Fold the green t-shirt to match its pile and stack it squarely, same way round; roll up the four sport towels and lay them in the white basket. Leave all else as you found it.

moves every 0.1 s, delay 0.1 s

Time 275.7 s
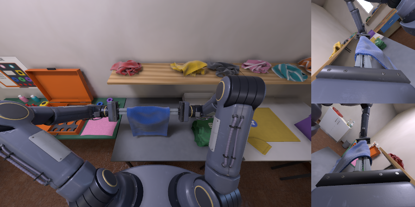C548 R509621341400500500500423563003e554553305 L463621341600500500500577436003e392564289 E500548

hold
R501499499 L501499498500500500500
hold
L500500499
hold
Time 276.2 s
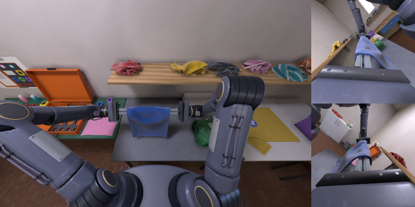C548 R510621341400500500500423564003e554553304 L463621341600500500500577436003e392564289 E500548

hold
hold
hold
hold
hold
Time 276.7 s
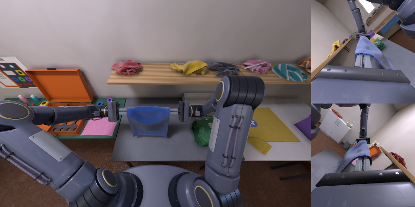C548 R510621341400500500500423564003e554553304 L463621341600500500500577436003e392564289 E500548

hold
hold
hold
hold
hold
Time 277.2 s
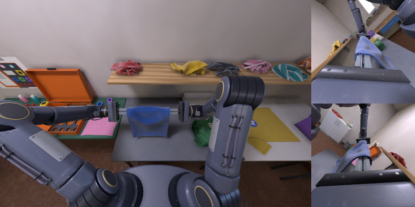C548 R510621341400500500500423564003e554553304 L463621341600500500500577436003e392564289 E500548

hold
hold
hold
hold
hold
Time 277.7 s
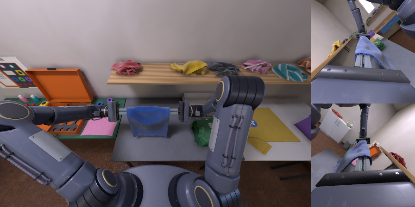C548 R510621341400500500500423564003e554553304 L463621341600500500500577436003e392564289 E500548

hold
R500503507 L500502507e505501509
R500507517500500499500 L500507517500500501500e510503518
R500513525500500498500 L499513525500500502500e513507525
R500517529500500497500 L499517529500500503500e514510529
R499519527500501497500 L499519527500500503500e512513527
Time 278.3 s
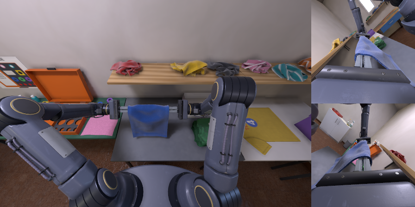C548 R509625349400502500498423564003e552559311 L463625350600502499498577436003e397567299 E500548

R499521522500501497500 L499521522500499503500e508514523
R500522515500501497500 L499522515500499503500
R501524510499501496500 L500524510499500504500
R501526504499500495500 L500526503499500505500
R500528498499500495500 L500528498498499506500
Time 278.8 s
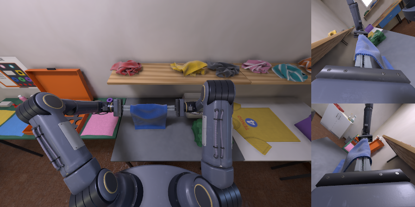C548 R509638359400508501494424565003e550568319 L463638359600508499493576435003e400574308 E500548

R501529494498501494500e493513509 L500529494498499506500
R501530491497501493500e491512508 L501530491497500506500
R501529488495501492500e492509506 L501529489495499508500
R502528486493502491500e492506504 L501527486493498509500
R502525482492502491500 L501525481492498509500
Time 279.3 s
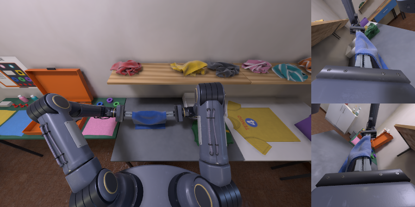C548 R509652356402519501487428568003e547572322 L463652356598519500487572431003e400577311 E500548

R501524478492502490500 L500524478492498510500
R501523475492502490500 L501523476492498510500
R502522475492502491500 L501522475492498510500
R503523475492503491500 L501522475492497509500
R502523476492503491500e487503501 L501522475492497509500
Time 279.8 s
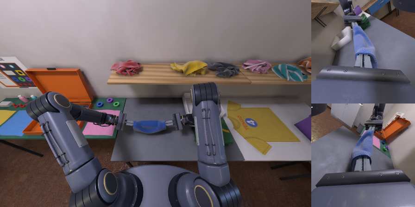C548 R509667343407537501479444580003e542573323 L464667344593537500478556420003e402574310 E500548

R502522477492503491500e486504501 L500523476492497509500
R502522478492504491500e488505501 L500523478492496509500
R502523477492505491500e489506502 L500523478492495509500
R503522478493505491500e489507503 L500522478492495509500e507501506
R503523477493505491500 L500523477492495509500e512501509
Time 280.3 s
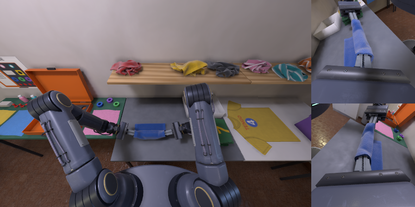C548 R509680331414551501477460589003e536576324 L464680331586551501477540411003e404574312 E500548

R503522478493504491500 L500522478492496509500
R503518482494503493500 L499518482494496507500
R502512487495503495500 L499512487496497506500
R502507493 L499506493
R503502498
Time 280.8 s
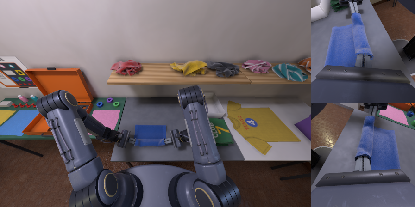C548 R510689322420560500479472594003e532579325 L465689322580560500479528406003e406576314 E500548

L498500500
hold
R502498500 L498499501
R502494503501500499500 L498494504500500500500
R502488507502499500500 L498487508501500499500
R502481511502499501500 L499480512502501498500
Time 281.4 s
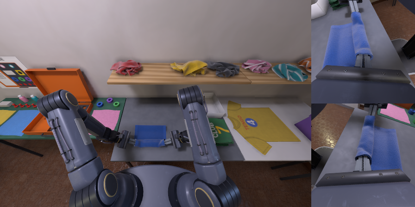C548 R510688322421561500479473594003e532578325 L465688322579561499478527406003e407576314 E500548

R501475514503499502500e502481489 L499476515503502498500
R501473516504498503500e501481488 L498474516503502498500e518480496
R501472517504498503500 L498473517503501497500e528480500
R501474517503498503500 L499474518503501497500e532483502
R501474517503498503500 L499474518504502497500e532486502
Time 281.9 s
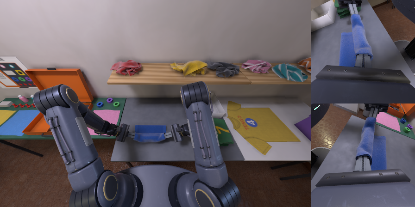C548 R509675330418557501477466591002e533567318 L464675331582557500477533408003e418565312 E500548

R500474517504498503500 L499474518504502497500e533489503
R500474518504498503500 L499474519504502497500e532492503
R500474520504498503500 L499474519504502496500e530495504
R500475520505498504500 L499476519504502496500e527498504
R500476519505498504500e490499497 L499478519505502496500e525500505
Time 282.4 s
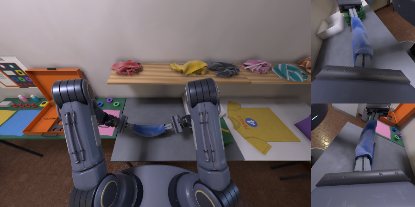C548 R509664339415553501476461589002e535562314 L464663340585552500476539411003e431561313 E500548

R501479518504498504500e456517503 L499479518505502497500e524503506
R500483515504498503500e447524504 L498480519504502497500e524505507
R499490508e470516502 L498479520504503496500e527509510
R500495502e492505501 L499484514503502497500e521508508
Le509504504
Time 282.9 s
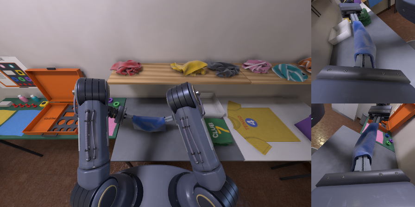C548 R509654347413549501475453585002e519568313 L463651351589546500474548416003e448563317 E500548

L500498500
L499499499501500500500
hold
hold
hold
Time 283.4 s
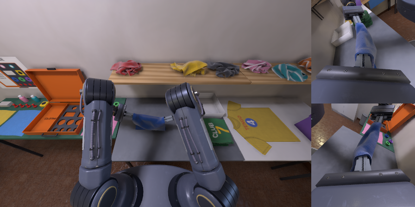C548 R508654347412548501475453585002e519568314 L463650352589546500475549417003e448564317 E500548

hold
hold
hold
hold
hold
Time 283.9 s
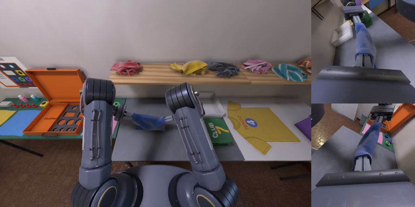C548 R508654347412548501475453585002e519568314 L463650352589546500475549417003e448564317 E500548

hold
hold
hold
hold
hold
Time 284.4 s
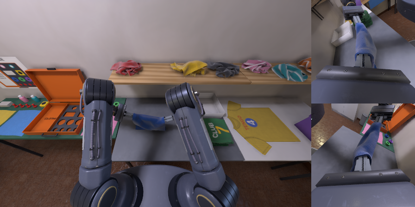C548 R508654347412548501475453585002e519568314 L463650352589546500475549417003e448564317 E500548

hold
R502496502503499502500 L500499499502500499500
R502493505505498504500 L499498500504501497500
R502489508508496506500 L499494501507503494500
R501485511510495509500e520498506 L499491503509504492500
R501481512511495510500e528495505 L499489504510504492500
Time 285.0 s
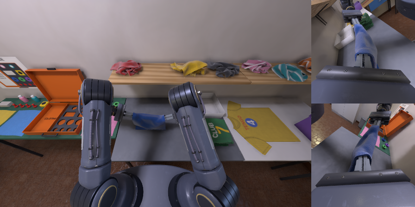C548 R509651350409542501475445579002e521568315 L463649353592540500476557421003e446564318 E500548

R501480513511496510500e531494504 L499487506510504492500
R501479512510496511500e531496504 L499485507509503491500
R501479512509497511500e531498505 L499484508508502489500e482505503
R502477513507498512500e531500505 L499480510507502488500e476505501
R502477513506499513500e529502505 L498477512506501488500e474504499
